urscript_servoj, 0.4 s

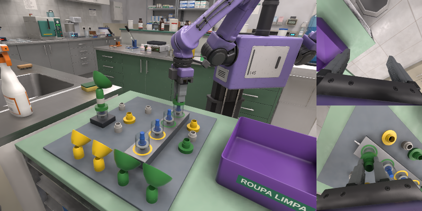R joints 159 -17 -61 140 51 -59 16, 235 -455 114, 0 0 -100, 99 12 0, 25. L joints 152 13 56 91 1 -100 86, 423 18 282, 0 0 -100, 0 100 0, 94. Torso joints 732. Base. Camera 810 -666 371, -88 19 -44, 20 98 4
servoj([2.7764, -0.2973, -1.0634, 2.4400, 0.8918, -1.0243, 0.2749]) # right
rq_move(187) # right
servoj([2.6512, 0.2204, 0.9856, 1.5882, 0.0136, -1.7516, 1.5065]) # left
rq_move(0) # left
set_torso([0.732])
set_base([0.000, 0.000, 0.0000])

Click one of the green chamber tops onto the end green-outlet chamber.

servoj([2.7468, -0.1812, -1.0901, 2.3578, 0.9000, -1.1352, 0.2944]) # right
rq_move(255) # right
servoj([2.6507, 0.2172, 0.9862, 1.5856, 0.0149, -1.7526, 1.5076]) # left
set_base([0.000, 0.000, -0.0002])
